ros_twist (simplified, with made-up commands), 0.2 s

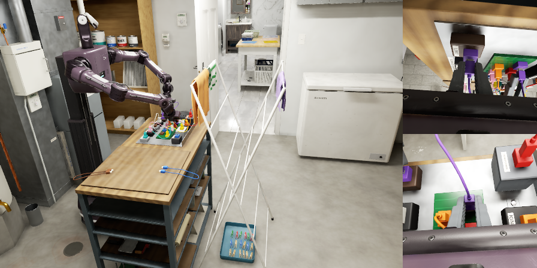R 573 93 52, 6 70 -71, 100 -8 1, 15. L 453 192 63, -5 -69 -72, 100 -8 1, 15. Base. Camera 1086 -1771 848, -16 89 -43, 99 16 -4

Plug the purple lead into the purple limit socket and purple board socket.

right_twist: {linear: {x: 0.000, y: 0.000, z: 0.000}, angular: {x: 0.06, y: 0.00, z: 0.00}}
right_gripper: {position: 0.000}
left_twist: {linear: {x: 0.001, y: -0.007, z: -0.037}, angular: {x: 0.00, y: 0.00, z: 0.00}}
left_gripper: {position: 0.000}
cmd_vel: {linear: {x: 0.000, y: 0.000}, angular: {z: 0.00}}
